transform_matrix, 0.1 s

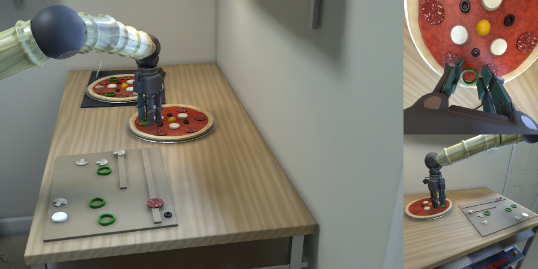R 755 123 57, 0 -1 -100, 52 -85 0, 40. Camera 686 -1385 715, 14 89 -44, 99 -16 -1
matrix: 0.853 0.522 -0.004 0.755 0.522 -0.853 -0.006 0.123 -0.006 0.003 -1.000 0.057; gripper: 0.040

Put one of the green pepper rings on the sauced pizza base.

matrix: 0.853 0.522 -0.002 0.756 0.522 -0.853 -0.005 0.124 -0.005 0.003 -1.000 0.047
